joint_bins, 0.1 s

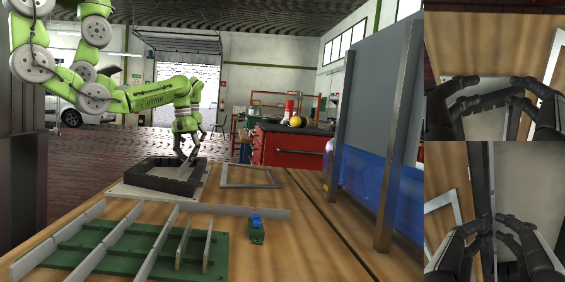R joints -40 3 48 57 130 124 -4, 484 103 85, 19 0 -98, -98 0 -19, 0, tips 18 -9 146, 18 8 146, -18 8 146, -18 -9 147. L joints 27 -15 68 57 125 141 -81, 450 384 101, 0 0 -100, 100 0 0, 46, tips 18 31 131, 18 -31 131, -18 -31 131, -18 31 131. Torso joints 794. Base. Camera 633 -995 288, -6 99 -12, 99 7 8

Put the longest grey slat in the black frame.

128 128 128 128 128 128 128 0 128 128 128 128 128 128 128 128 128 128 128 128 128 128 128 128 128 128 128 92 128 128 128 128 128 128 128 128 128 128 128 128 128 128 128 128
